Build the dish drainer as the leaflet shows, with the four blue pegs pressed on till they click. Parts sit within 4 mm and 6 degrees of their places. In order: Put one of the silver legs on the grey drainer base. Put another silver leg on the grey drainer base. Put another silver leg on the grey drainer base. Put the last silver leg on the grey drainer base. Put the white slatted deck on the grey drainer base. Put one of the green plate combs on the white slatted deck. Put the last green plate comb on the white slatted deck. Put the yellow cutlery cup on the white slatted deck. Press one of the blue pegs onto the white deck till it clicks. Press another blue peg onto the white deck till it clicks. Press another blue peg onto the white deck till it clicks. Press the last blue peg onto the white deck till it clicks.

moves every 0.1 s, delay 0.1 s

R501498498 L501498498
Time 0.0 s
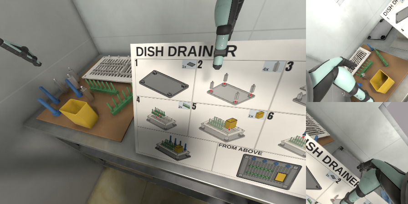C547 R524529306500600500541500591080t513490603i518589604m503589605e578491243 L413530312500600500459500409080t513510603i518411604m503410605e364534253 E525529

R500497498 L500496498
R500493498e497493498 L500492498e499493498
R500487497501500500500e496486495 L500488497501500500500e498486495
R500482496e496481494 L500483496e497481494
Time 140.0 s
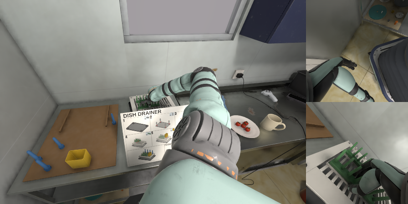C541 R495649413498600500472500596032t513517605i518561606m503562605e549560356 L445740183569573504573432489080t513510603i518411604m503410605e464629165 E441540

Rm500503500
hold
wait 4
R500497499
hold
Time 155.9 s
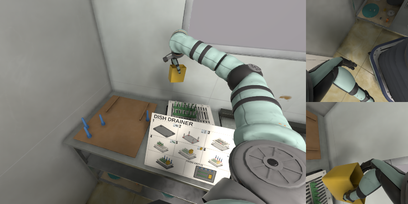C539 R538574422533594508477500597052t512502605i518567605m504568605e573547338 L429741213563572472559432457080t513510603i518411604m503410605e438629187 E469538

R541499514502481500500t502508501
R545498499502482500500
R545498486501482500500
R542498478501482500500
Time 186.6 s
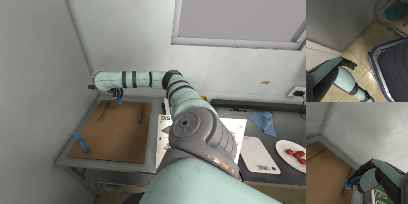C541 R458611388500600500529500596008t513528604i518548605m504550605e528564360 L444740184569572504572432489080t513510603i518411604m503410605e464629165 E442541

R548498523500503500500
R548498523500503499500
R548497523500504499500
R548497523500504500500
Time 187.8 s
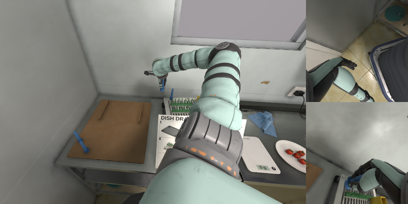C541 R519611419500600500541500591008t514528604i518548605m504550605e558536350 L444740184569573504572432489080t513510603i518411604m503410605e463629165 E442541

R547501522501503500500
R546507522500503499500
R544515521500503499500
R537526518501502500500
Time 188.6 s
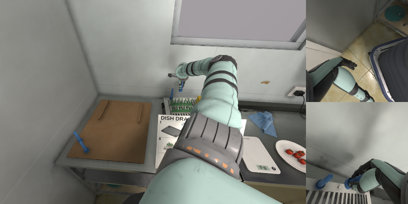C541 R555630437500600500548500588008t514528604i518548605m504549605e560554352 L444740183569573504572432489080t513510603i518411604m503410605e463629165 E442541

R500525499
R499512499
Rt499508497i499496498m500496498
hold
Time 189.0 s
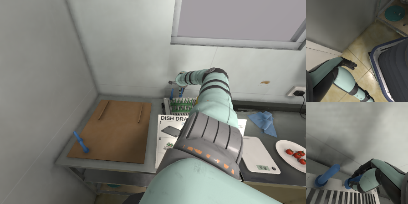C541 R556639437500600500548500588008t514528604i518548605m504549605e559560352 L444740183569573504572432489080t513510603i518411604m503410605e463629165 E442541

R499499498
Ri500496499
R499499499
R499501500
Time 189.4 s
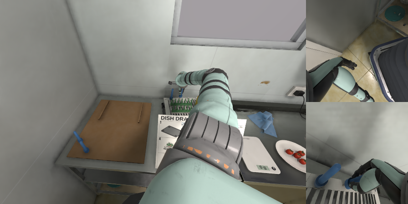C541 R556639437500600500548500588009t513527604i518548605m504550605e559560352 L444740184569573504572432489080t513510603i518411604m503410605e463629165 E442541

R499503500
R499504499
R500504499
R500505499
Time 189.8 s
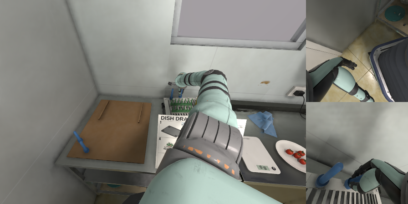C541 R555642437500600500548500588009t513527604i518548605m504550605e558562352 L444740184569573504572432489080t513510603i518411604m503410605e463629165 E442541

R499504499
R499501499
hold
hold
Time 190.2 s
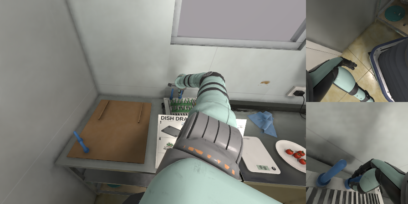C541 R555643437500600500548500588009t513527604i518548605m504550605e558564353 L444740184569573504572432489080t513510603i518411604m503410605e463629165 E442541

R500503499
R500507499
R500509499t501510497i499495498
R500509499t501511497i499494498m500495498
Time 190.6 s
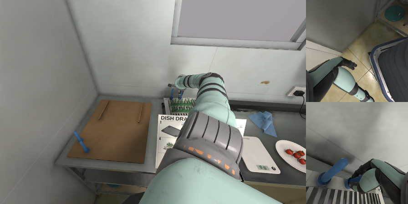C541 R555645438500600501548500588008t513527604i518548605m504550605e557566353 L444740184569573504572432489080t513510603i518411604m503410605e463629165 E442541

R500511499t501512496
R500513499i500494498
R500510499i500493497
R500510499m500496499
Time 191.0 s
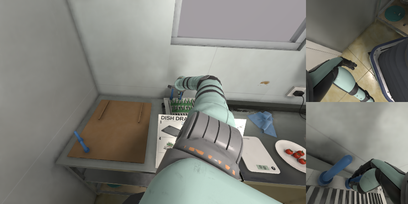C541 R556647438500600501548499588008t513528604i518548605m503549604e556568354 L445741184569572504572432489080t513510603i518411604m503410605e464629166 E442541

hold
hold
R500505499
R500501499
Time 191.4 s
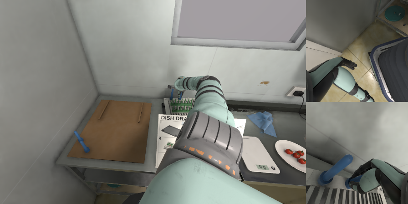C541 R556647438500600501548499588008t514528603i518548605m503550605e557568354 L444741184569572504572432489080t513510603i518411604m503410605e463629166 E442541

R500498500
R500495499
R500495499
R500495499t500510497i499494498
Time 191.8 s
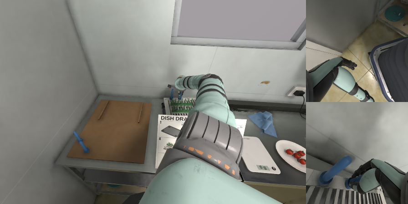C541 R555646437500600500548500588008t514528604i518548605m503550605e557566352 L444740183569573504572432489080t513510603i518411604m503410605e463629165 E442541

Rt500509498i499495499m501496499
Rt500510497i499494498
hold
R500498499t500504499i500497499m500498499
R500499499t500499500i500501500m499500500
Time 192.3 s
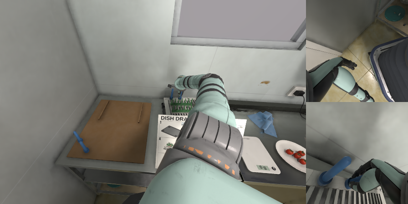C541 R555646437500600500548500588008t513528604i517548605m504550605e557566352 L444740183569573504572432489080t513510603i518411604m503410605e463629165 E442541

R500500499m499501500
Rt500499500i500502500m500502500
Rt500498500i500503500m500503500
R500500499t500496500i500506500m500506500
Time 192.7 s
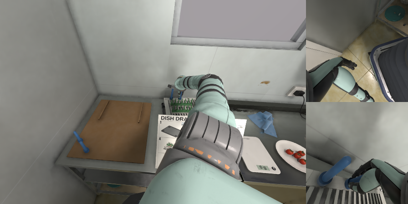C541 R556646437500600500548500588012t514526604i518550605m503551605e557566353 L444740184569573504572432489080t513510603i518411604m503410605e463629165 E442541

Rt499488500i500512500m500511500
Rt499490500i500511500m500510500
Rt499494500i500508500m501507500
hold
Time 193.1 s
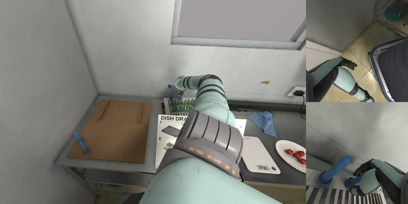C541 R556646437500600500548500588033t513516604i518561605m503562606e557567352 L444740184569573504572432489080t513510603i518411604m503410605e463629165 E442541

R499498498
R498498498
hold
hold
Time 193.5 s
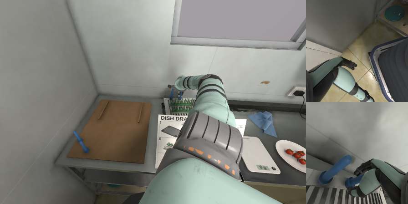C541 R555646437500600500548500588036t512515604i518563605m504564606e557566352 L444740184569573504572432489080t513510603i518411604m503410605e463629165 E442541

R499487499
R499474499
R498462497
R495455495
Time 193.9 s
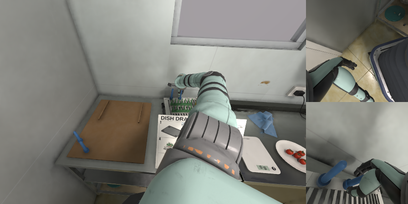C541 R555639437500600501548499588036t512515604i518563605m504564606e559558352 L444740183569573504572432489080t513510603i518411604m503410605e463629165 E442541

R487453491
R478455485500499500500
R469465478499497500500
R462476474499495500500
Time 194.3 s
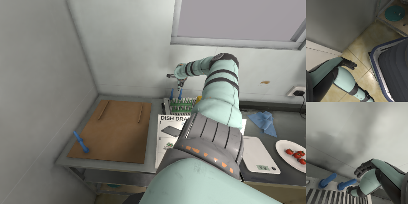C541 R550622434500600501547499588036t512515604i518563605m504564606e560543350 L444740184569573504572432489080t513510603i518411604m503410605e463629165 E442541

R458486472499494500500
R456494470499494500500
R455497470499493500500
R455498470499492501500
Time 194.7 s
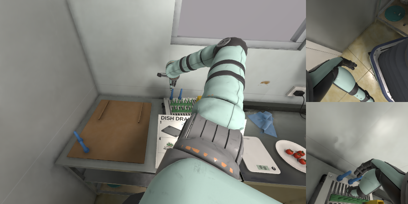C541 R530616420501600501539499592036t512515604i518563605m504564606e559532349 L444740184569573504572432489080t513510603i518411604m503410605e463629165 E442541

R455499469499492501500
R455498469500493500500
R456498469499493500500
R456498470499492501500
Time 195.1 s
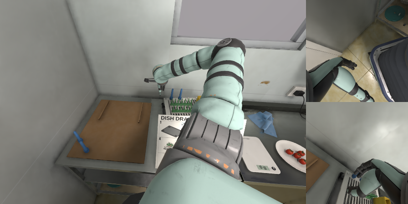C541 R512616409501600501529499596036t512515604i518563605m504564606e559535350 L444740184569573504572432489080t513510603i518411604m503410605e463629165 E442541

R456498470500492501500
R456499470500492500500
R456499470499492500500
R456499470499493500500
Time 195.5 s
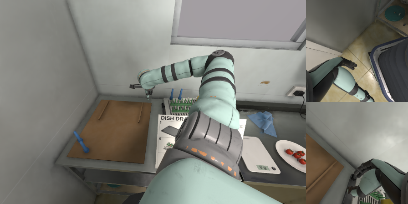C541 R493616396501600501517499598036t512515604i518563605m504564606e556546353 L444740184569573504572432489080t513510603i518411604m503410605e463629165 E442541

R456499470500493501500
R456498470500492501500
R457498470500492500500
R457499470500493500500
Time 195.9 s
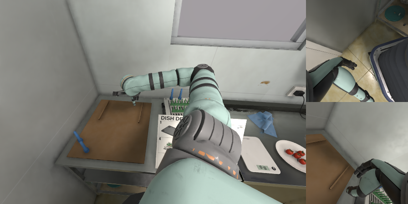C541 R474616383500600500506500600036t512515604i518563605m504564606e546560357 L444740184569573504572432489080t513510603i518411604m503410605e463629165 E442541

R456499469500493500500
R457498469500492501500
R457498470500492501500
R457499470499493500500
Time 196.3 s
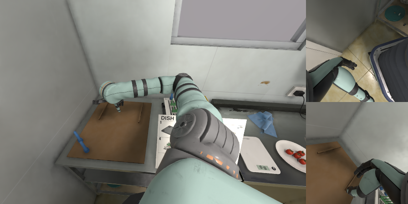C541 R452616369500600501493499600036t512515604i518563605m504564606e525572359 L444740184569573504572432489080t513510603i518411604m503410605e464629165 E442541

R457499470499493500500
R458498470500492501500
R458499470500492501500
R458500470500492501500
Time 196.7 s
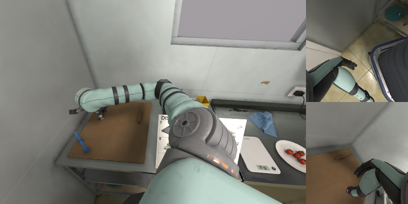C541 R435616357501600500483500599036t512515604i518563605m504564606e510576357 L445741184569572504572432489080t513510603i518411604m503410605e464629165 E442541

R459506470500493501500
R461513472500493501500
R466523475500494501500
R472533480500496501500
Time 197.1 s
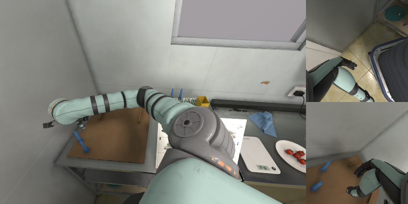C541 R414621344501600500471500596036t512515604i518563605m504564606e489582347 L445741184569572504572432489080t513510603i518411604m503410605e464629165 E442541

R481539486500497501500
R490540492500498501500
R497533497
R500524499
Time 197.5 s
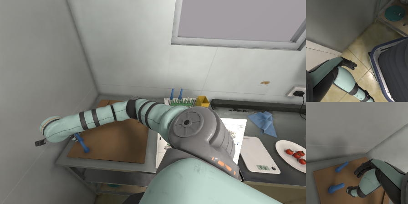C541 R406636338501600500468501595036t512515604i518563605m504564606e485588341 L445741184569572504572432489080t513510603i518411604m503410605e464629165 E442541

R501513500
R502503500500499501500
hold
R501499500
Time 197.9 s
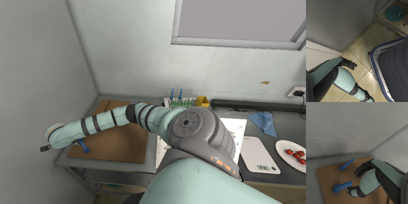C541 R406643338500600500467500594036t512515604i518563605m504564606e485591339 L445741184569572504572432489080t513510603i518411604m503410605e464629165 E442541

R501500500
R501508500
R501518500
R501524500
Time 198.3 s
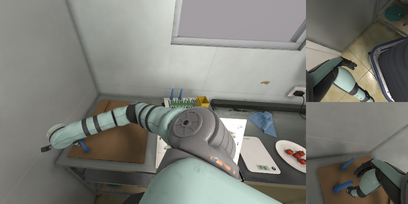C541 R406646338500600500467500594036t512515604i518563605m504564606e485592338 L445741184569572504572432489080t513510603i518411604m503410605e464629165 E442541

R501527500t500503500i500497500m500497500e498507493
R501528500i500498500m500498500e497506493
R501526500t501508499i500496499m500497499
R501521499t500501500i500499500m500499500
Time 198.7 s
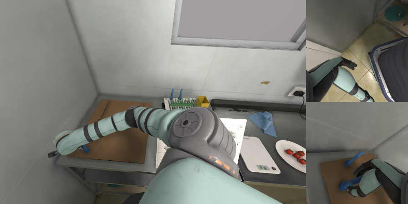C541 R406657338500600500467500594032t512517604i518562605m504562606e484594335 L445741184569572504572432489080t513510603i518411604m503410605e464629165 E442541

R502515500t500504500i500497500m500498500
R502508500t500499500i500500501
Rt500503500i500498500
Rt500498500i500501500
